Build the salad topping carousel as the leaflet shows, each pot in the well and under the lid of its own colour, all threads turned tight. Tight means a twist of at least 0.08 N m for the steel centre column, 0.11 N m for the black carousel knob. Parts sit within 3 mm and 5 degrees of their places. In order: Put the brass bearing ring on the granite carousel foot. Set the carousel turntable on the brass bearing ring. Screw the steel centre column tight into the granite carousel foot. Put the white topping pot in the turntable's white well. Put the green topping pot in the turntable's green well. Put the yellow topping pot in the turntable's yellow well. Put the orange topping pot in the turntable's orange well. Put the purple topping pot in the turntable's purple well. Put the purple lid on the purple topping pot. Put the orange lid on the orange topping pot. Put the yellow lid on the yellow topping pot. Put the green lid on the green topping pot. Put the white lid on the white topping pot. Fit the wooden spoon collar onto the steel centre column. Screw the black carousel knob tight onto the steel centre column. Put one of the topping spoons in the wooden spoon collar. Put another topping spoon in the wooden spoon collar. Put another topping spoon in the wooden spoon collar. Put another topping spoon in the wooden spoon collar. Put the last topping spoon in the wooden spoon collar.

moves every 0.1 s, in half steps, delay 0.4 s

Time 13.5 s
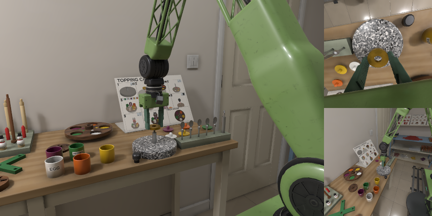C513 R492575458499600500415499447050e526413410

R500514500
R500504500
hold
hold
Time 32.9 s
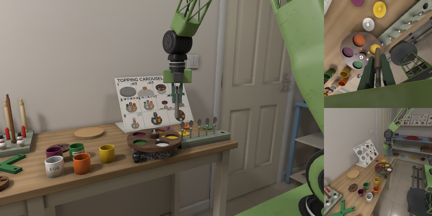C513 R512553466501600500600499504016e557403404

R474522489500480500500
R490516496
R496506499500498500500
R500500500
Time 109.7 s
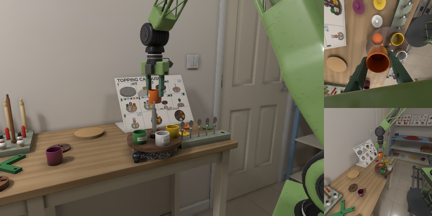C513 R493548474500600500583500444052e546407406

R499546499
R499524499
R500508500500498500500
hold
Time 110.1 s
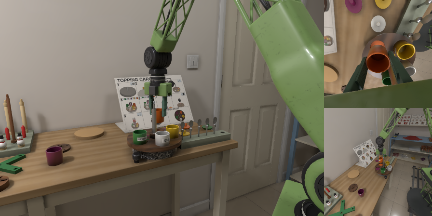C513 R495569476500600499585500447052e538415418

hold
R500500500
hold
R500502500
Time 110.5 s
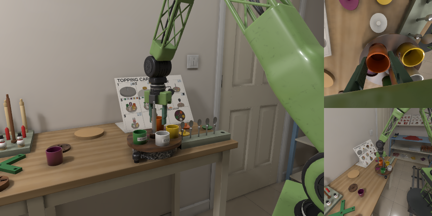C513 R495575476500600500585500448052e535418422

R500510500
R500520503
R500524503
R500524500500500500514
R500514500
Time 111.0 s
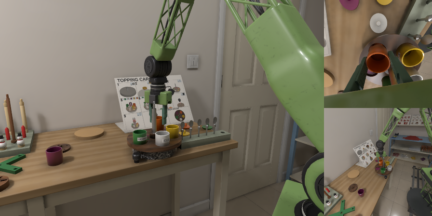C513 R495576476500600500585500448052e535418422

hold
R500500500
hold
hold
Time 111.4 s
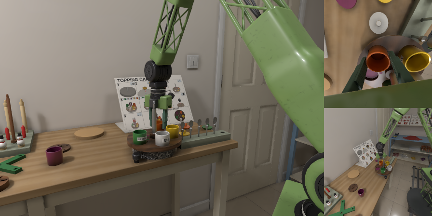C513 R495581476500600499585500448060e533421425

hold
R500476500
R500448500
R497420497
R494406497
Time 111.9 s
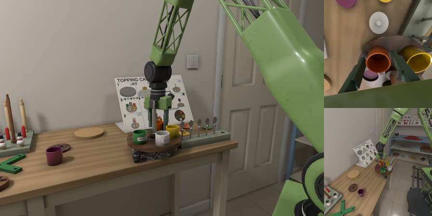C513 R495581476500600500585500448066e533421425

R490396493
R481394491
R464402483
R450416472500500500500
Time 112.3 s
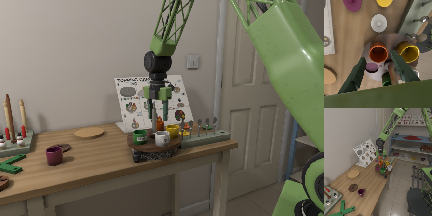C513 R494568476500600500585500448066e537416419

R429454461
R414496454
R405524452
R407530450
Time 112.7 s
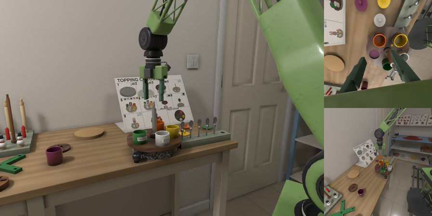C513 R489546473500600500585500448066e544408407

R408532452
R407536453
R408534452500498500500
R407532450
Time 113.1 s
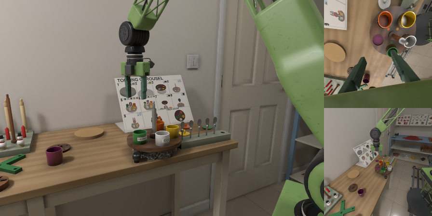C513 R471546463500600500585500448066e536408401

R407532450
R408534452
R408534452
R407534450
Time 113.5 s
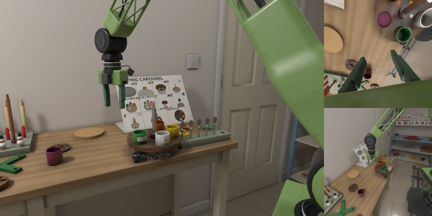C513 R451553453501600500586500448066e522414400

R407534450
R408532452500498503500
R408534452
R412538453
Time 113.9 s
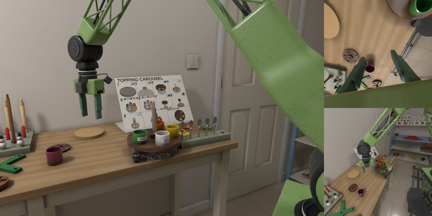C513 R431560442501600500586500449066e508421397

R428552463
R451564473
R474560487
R490546496
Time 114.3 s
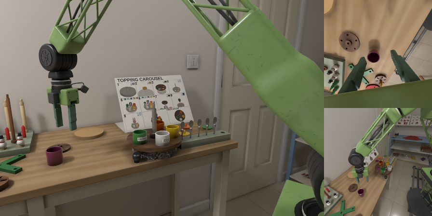C513 R411567432500600500586500449066e493429393

R500524500
R500508500
hold
hold
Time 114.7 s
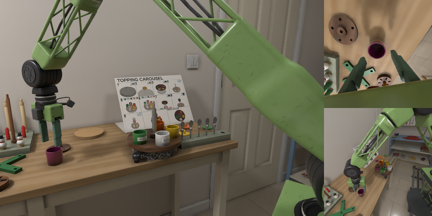C513 R402580427500600500586500449066e482438392

hold
R502516504
R502532510499500499500
R502540510
R502536504
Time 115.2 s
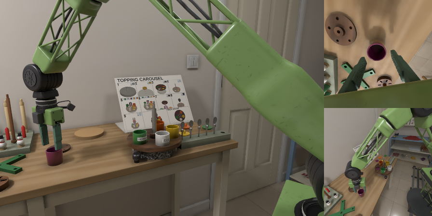C513 R402582427499600500586501449066e480440393

R501528501
R501524501
hold
R500504500
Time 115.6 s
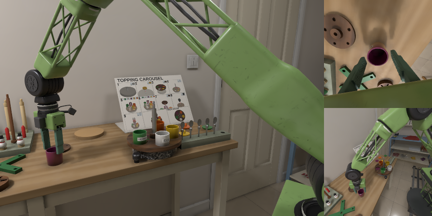C513 R402587428500600499586500449066e478443395

hold
R500500500500500500460
R500500500500500500460
R500500500500500500460
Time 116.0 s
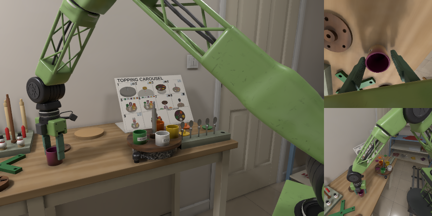C513 R403592428500600499586500449066e476445396

R500500500500500500460
R500500500500500500490
R500500500500500500490
R500500500500500500490
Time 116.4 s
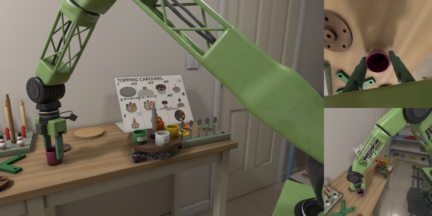C513 R402592428500600500586500449053e476445396

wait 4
R507480504
R520458511
R547450525
R572458537
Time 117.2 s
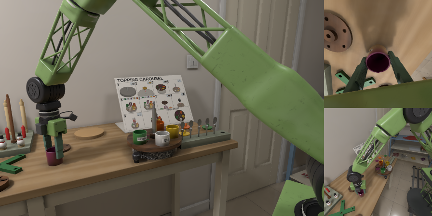C513 R402592428500600499586500449053e476445396

R589468545
R596472549
R596478552
R596480549
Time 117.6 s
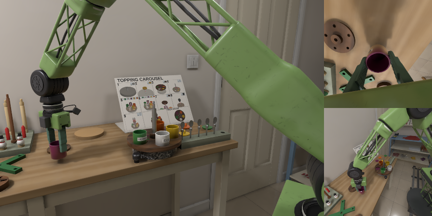C513 R407585431500600500586500449053e482440396

R596480549
R598482551501498499500
R598482551
R596480549
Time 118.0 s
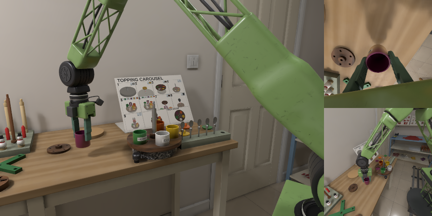C513 R427579441500600499586500449053e495431402

R596480549
R596482549
R592484548
R582490541
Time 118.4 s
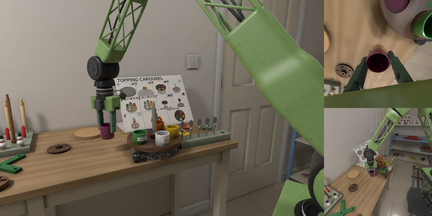C513 R448575452500600500587500450053e508424407

R552510527
R520528511
R503526503
hold
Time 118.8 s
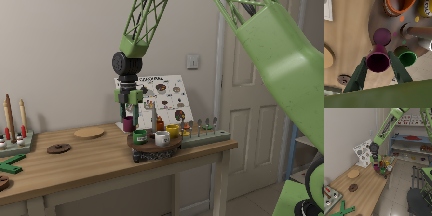C513 R468571463500600500587500450053e522419412

hold
hold
hold
R500512500
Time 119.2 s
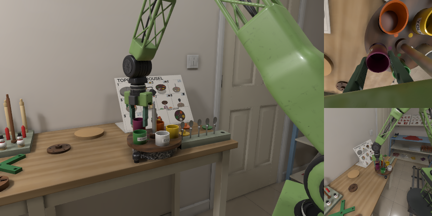C513 R475575466500600500587500450053e524420416

R500524500
R500528500
R500522500500500500513
R500512500
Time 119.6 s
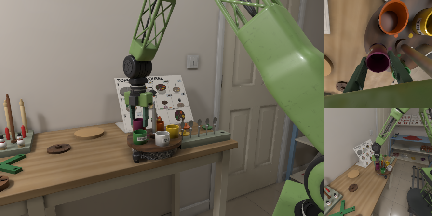C513 R475575466500600500587500450053e524420416

hold
hold
hold
hold
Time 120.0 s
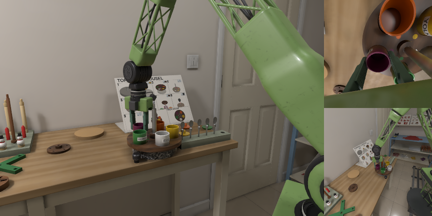C513 R475581466500600500587500450058e521423418

R500480500
R500456500
R501430499
R500416500
R500406500
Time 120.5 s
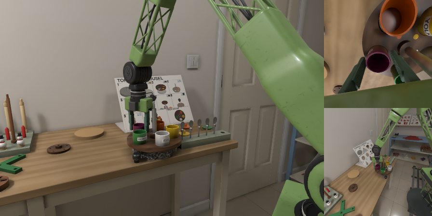C513 R475581466500600500587500450066e521423419

R500402500
R499408501
R500418500
R500438500
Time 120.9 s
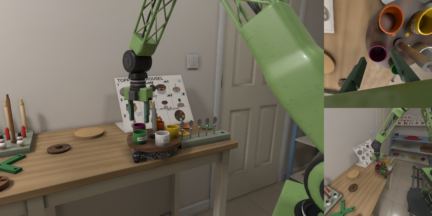C513 R475568466500600500587500450066e527416412

R500456500
R499478501
hold
hold
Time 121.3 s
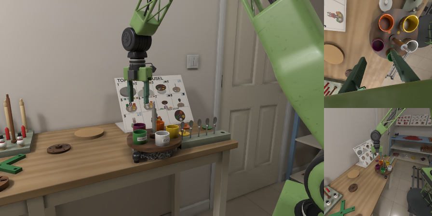C513 R475548466500600500587500450066e536409403

hold
B498497499
B494489497
B489477495
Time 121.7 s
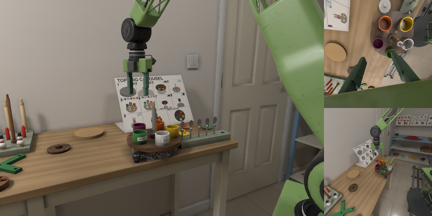C513 R475542466500600500587500450066e538407401

B484465493
B479455491
B475448490
B474444489
B474442488
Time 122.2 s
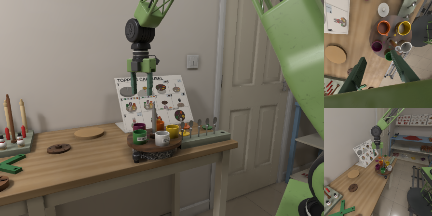C513 R481542470500600500586500449066e543407404

B475443488
B478448489
B482455491
B486465493
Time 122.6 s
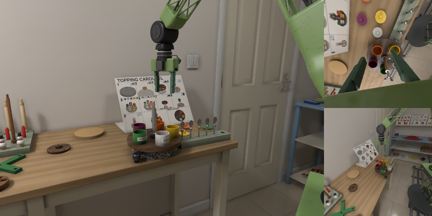C513 R506542484500600500585500447066e566407416

B490476495
B495488498
hold
R499500499
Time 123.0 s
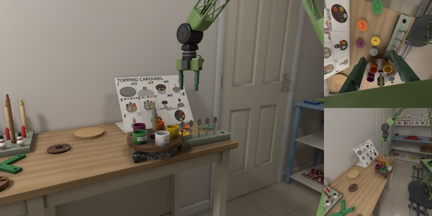C513 R532542499500600500583500444066e590407430

hold
hold
hold
R490506505500500500462
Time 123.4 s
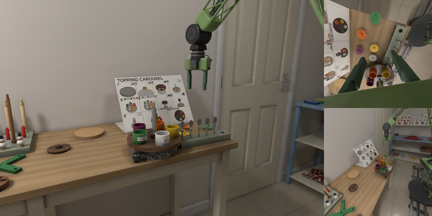C513 R540542503500600500582500443066e598407433

R478516509
R458530515
R443540520
R426552526
